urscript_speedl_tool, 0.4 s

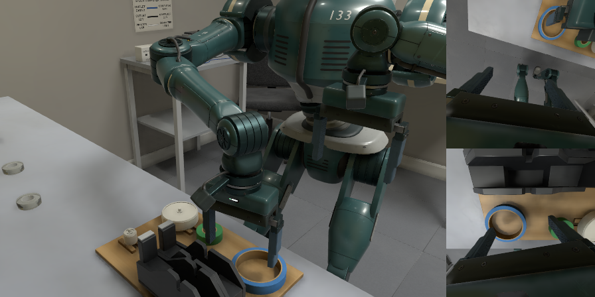R 30 411 501, 0 100 0, -86 1 51, 110. L 210 266 532, 0 100 0, -76 -1 65, 110. Base. Camera 466, 0 41 91, 100 0 0

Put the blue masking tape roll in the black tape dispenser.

speedl(in_tool([-0.001, -0.024, 0.004, 0.00, 0.00, 0.00]), a=5) # right
rq_move(0) # right
speedl(in_tool([0.008, -0.017, -0.001, 0.00, 0.00, 0.00]), a=5) # left
rq_move(0) # left
set_base([0.000, 0.000, 0.000])
